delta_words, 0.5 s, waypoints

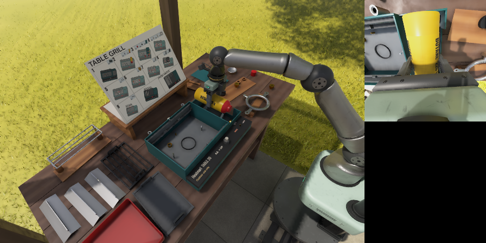R 104 638 690, -6 100 -7, 66 9 75, 64. Base. Camera 775, -5 75 66, 100 7 0

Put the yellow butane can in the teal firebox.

R left 1 down 19 tipaway 1 close 10 B500500500
